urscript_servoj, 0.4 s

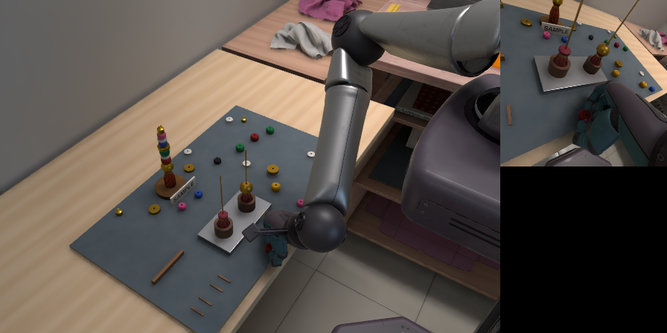R joints 25 113 41 113 20 -92 -18, 361 115 767, 11 13 -98, 75 -66 0, 10, tips 18 29 106, 18 63 108, 6 43 73, -10 40 65, -21 39 59. Torso joints 860. Base. Camera 60 566 1512, 45 -58 -68, -79 -61 -1
servoj([0.4301, 1.9765, 0.7229, 1.9702, 0.3524, -1.6051, -0.3199])
rq_move(230)
set_thumb([0.018, 0.029, 0.106])
set_index([0.018, 0.063, 0.108])
set_middle([0.006, 0.043, 0.073])
set_ring([-0.010, 0.040, 0.065])
set_little([-0.021, 0.039, 0.059])
set_torso([0.860])
set_base([0.000, 0.000, 0.0000])

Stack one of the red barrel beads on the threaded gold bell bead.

servoj([0.4541, 1.9171, 0.7533, 2.0439, 0.3896, -1.6280, -0.3385])
rq_move(255)
set_thumb([0.018, 0.035, 0.105])
set_index([0.019, 0.056, 0.105])
set_middle([0.006, 0.043, 0.069])
set_ring([-0.010, 0.040, 0.061])
set_little([-0.020, 0.039, 0.055])
